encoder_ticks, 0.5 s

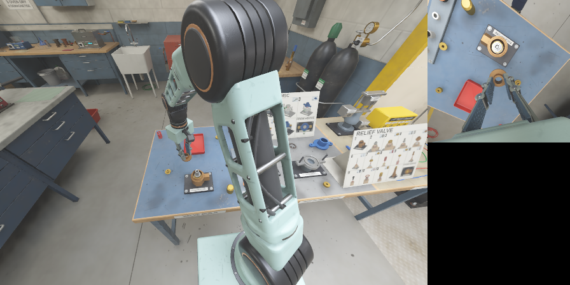R joints -30 24 -4 106 2 49 -22, 450 209 1050, 1 1 -100, -73 68 -1, 26. Torso joints 438. Base. Camera 0 126 1576, 69 -8 -72, -11 -99 0
1710,2317,2002,3259,2072,2608,1796,26,438,0,0,2048

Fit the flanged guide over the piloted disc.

1713,2218,1987,3426,2072,2548,1838,16,438,0,0,2048
